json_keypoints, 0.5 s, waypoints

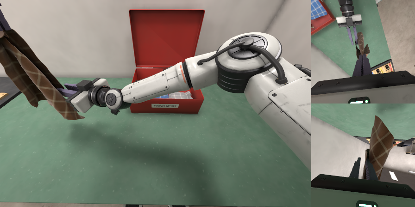R 480 347 1020, 36 92 -14, -93 37 0, 20. L 445 350 1233, -1 28 -96, -94 34 10, 3. Base. Head 0 46. Camera 151 0 1280, 70 0 -72, 0 -100 0
{"right": {"points": [436.5, 236.1, 1036.9, 498.7, 339.3, 1020.2, 461.6, 353.9, 1020.2]}, "left": {"points": [446.0, 316.8, 1347.8, 434.7, 354.0, 1233.7, 456.1, 346.3, 1231.3]}, "base": [0.0, 0.0, 0.000], "head": [0.002, 0.799]}

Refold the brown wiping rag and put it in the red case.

{"right": {"points": [436.7, 236.2, 1031.9, 499.0, 339.3, 1015.2, 462.0, 354.0, 1015.2]}, "left": {"points": [446.0, 316.8, 1348.1, 433.5, 354.5, 1234.1, 457.1, 345.9, 1231.5]}, "base": [-0.2, 0.0, 0.000]}
